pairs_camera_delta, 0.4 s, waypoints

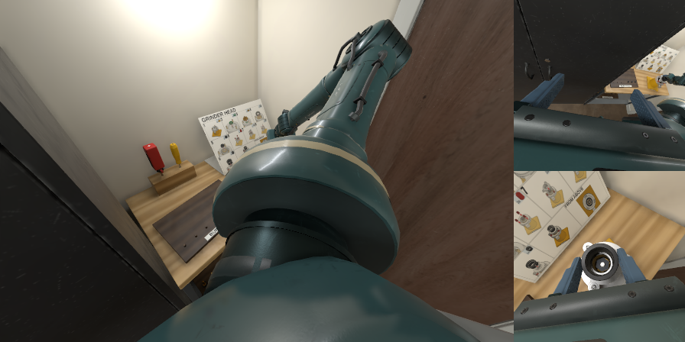R 91 -124 793, -7 18 98, 99 -6 8, 57. L -308 105 -147, -34 1 94, 81 -51 30, 110. Base. Head -73 39. Camera 576, 0 -78 -63

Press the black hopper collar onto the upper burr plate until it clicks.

R: position x=+0 y=+9 z=+6 rotation rx=+0.0 ry=+0.1 rz=+0.0 grip=-10 | base forward=+0 left=+0 turn_left=+0.0
